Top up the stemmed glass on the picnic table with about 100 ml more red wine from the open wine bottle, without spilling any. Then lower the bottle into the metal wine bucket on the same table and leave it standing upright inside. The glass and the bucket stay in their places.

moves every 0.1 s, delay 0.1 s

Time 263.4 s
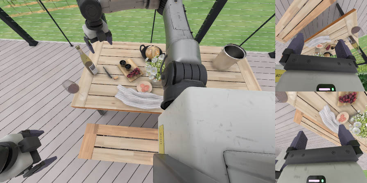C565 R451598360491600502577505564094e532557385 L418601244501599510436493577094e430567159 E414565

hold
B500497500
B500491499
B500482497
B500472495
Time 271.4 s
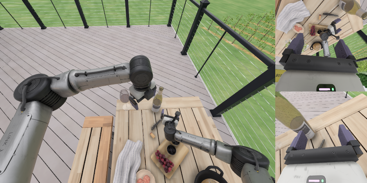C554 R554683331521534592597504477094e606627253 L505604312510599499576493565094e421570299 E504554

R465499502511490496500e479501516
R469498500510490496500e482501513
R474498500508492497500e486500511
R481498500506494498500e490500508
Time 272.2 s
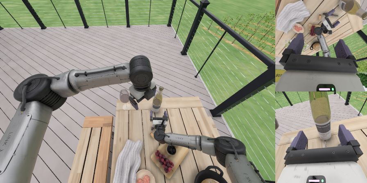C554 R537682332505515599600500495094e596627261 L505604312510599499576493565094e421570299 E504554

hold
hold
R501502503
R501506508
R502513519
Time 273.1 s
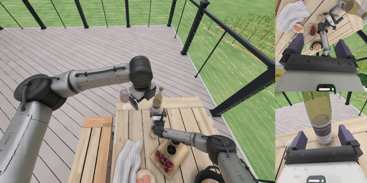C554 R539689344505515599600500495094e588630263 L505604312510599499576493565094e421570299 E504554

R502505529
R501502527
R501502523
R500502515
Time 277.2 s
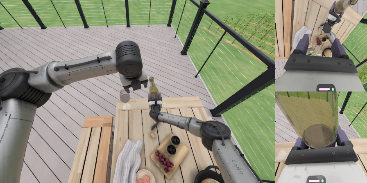C554 R532670364508514599595469497075e581617276 L495590323510596524597485520068e412561296 E504554

R497493503500499483500 L492486511508513502500
R497493503500500483500 L491487511508512501500
R497492503500500484500 L492486511508513501500
R496494502500499484500 L491486511509513502500
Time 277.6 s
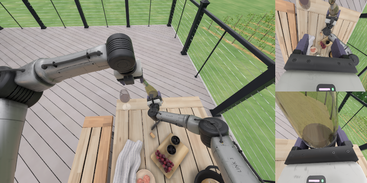C554 R531668365511512599584446497075e578614278 L492584328514593533599485498068e408559295 E504554

R497493502500499483500 L491485511509513502500
R497493503500499483500 L491485511509513501500
R497492503501499483500 L491485512509514501500
R496493503501499482500 L492485511509514502500
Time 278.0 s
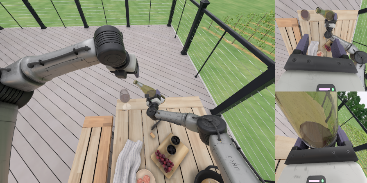C554 R530666366512509599568427499075e576612280 L488578332520589542597489477068e402557293 E504554

R496493503500500482500 L491485511508513502500
R497493503500500484500 L491485512508513501500e488496494
R497493502500499485500 L491486511508513501500e489496494
R497494502500499485500 L493487509508512501500e491497495
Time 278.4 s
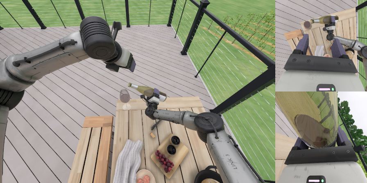C554 R528664366513507599550414499075e573610282 L485572337526584547591495459068e399556291 E504554

R498495502500500489500 L495490507506509501500
R499495502500500492500 L496493506504506501500
L498496504502503500500
R500498501500500498500 L499498502501501500500
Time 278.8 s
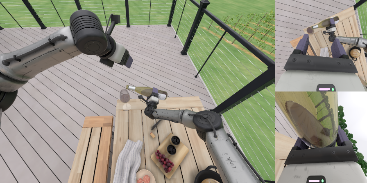C554 R527663367513506599537407500075e572608283 L482568339531581550585500448068e395556289 E504554

hold
hold
hold
hold
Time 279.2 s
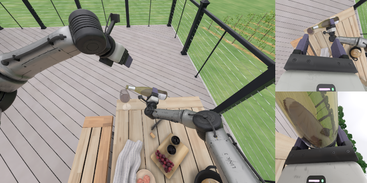C554 R527663367514506599536407500075e572608283 L482568339531581550585500448068e395556289 E504554

hold
hold
R500497502
hold
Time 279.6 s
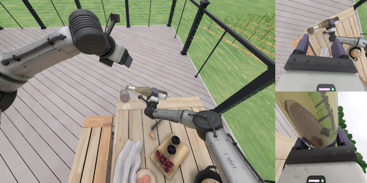C554 R527663367514506599536407500075e572608283 L482568339531581550585500448068e395556289 E504554

hold
hold
R501497501501499497500
R501496501501499495500
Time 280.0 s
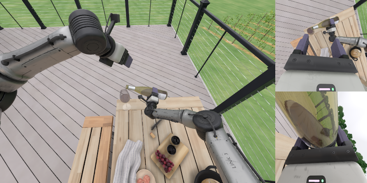C554 R527662367513505599535406500075e572608283 L482568339531581550585500448068e395556289 E504554

R502494501501500494500
R501494501500500494500
R501494502500500494500
R501495502501500493500
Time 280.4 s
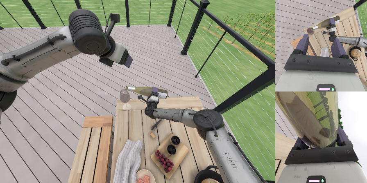C554 R528661367513504599528404500075e572607284 L482568339531581550585500448068e395556289 E504554

R501495501501500493500
R500495501500500493500
R500494501500500493500
R500492502500500494500e498492504
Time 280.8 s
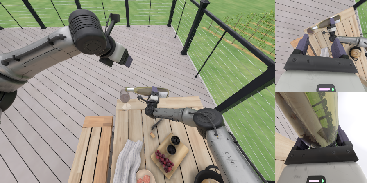C554 R528659367514502599517401500075e571605284 L482568339531581550585500448068e395556289 E504554

R500491501501500495500
R500490501501500495500
R501492501500500496500
R501491501500500496500
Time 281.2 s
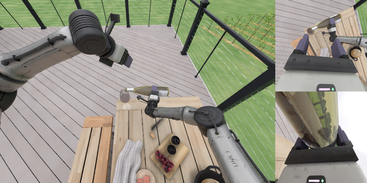C554 R528657367514501599510400500075e572602286 L482568339531581550585500448068e395556289 E504554

R501491502501500497500
R500492502501500497500
R500494501500500497500
R500494500500500498500
